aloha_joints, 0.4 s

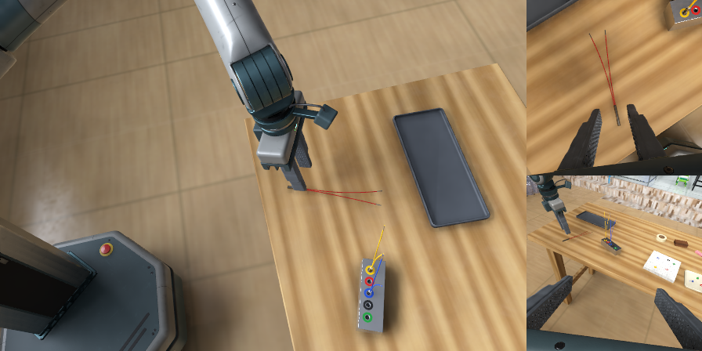R joints 57 25 -27 126 -105 90 10, 561 -21 294, 33 75 -57, 91 -41 -1, 128. L joints -35 106 18 114 -95 59 54, 511 532 66, 20 5 -98, 32 -95 2, 40. Torso joints 644. Camera 703 230 748, -33 34 -88, 83 55 -10
[-0.619, 1.852, 0.310, 1.995, -1.665, 1.038, 0.946, 0.31, 0.996, 0.436, -0.464, 2.205, -1.835, 1.578, 0.182, 1.00, 0.644]

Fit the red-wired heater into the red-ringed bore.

[-0.741, 1.985, 0.319, 1.918, -1.563, 0.994, 0.997, 0.31, 0.998, 0.435, -0.463, 2.206, -1.833, 1.579, 0.185, 1.00, 0.643]
